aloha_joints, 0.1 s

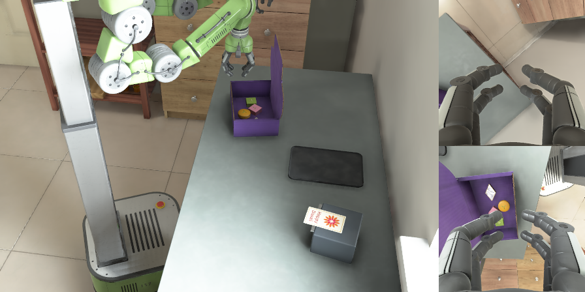R joints -14 -26 96 50 111 163 -38, 450 -84 249, 0 8 -100, -94 33 3, 28, tips 18 -21 147, 18 22 146, -18 22 146, -18 -22 146. L joints 8 31 32 60 127 129 -30, 688 313 276, 33 16 -93, 83 42 37, 28, tips 18 22 147, 18 -22 146, -18 -22 146, -18 22 146. Torso joints 806. Base. Camera -34 -1497 1208, 21 72 -66, 96 -29 -1
[0.134, 0.550, 0.565, 1.039, 2.209, 2.251, -0.527, 0.22, 0.018, 0.022, 0.147, 0.018, -0.022, 0.146, -0.018, -0.022, 0.146, -0.018, 0.022, 0.146, -0.242, -0.460, 1.673, 0.866, 1.941, 2.851, -0.669, 0.22, 0.018, -0.021, 0.147, 0.018, 0.022, 0.146, -0.018, 0.022, 0.146, -0.018, -0.022, 0.146, 0.806, 0.000, 0.000, 0.000]

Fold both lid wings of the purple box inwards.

[0.133, 0.547, 0.568, 1.040, 2.206, 2.254, -0.529, 0.22, 0.018, 0.022, 0.146, 0.018, -0.022, 0.146, -0.018, -0.022, 0.146, -0.018, 0.022, 0.146, -0.242, -0.463, 1.676, 0.867, 1.941, 2.852, -0.670, 0.22, 0.018, -0.021, 0.147, 0.018, 0.022, 0.146, -0.018, 0.021, 0.146, -0.018, -0.023, 0.146, 0.806, 0.026, 0.046, -0.109]
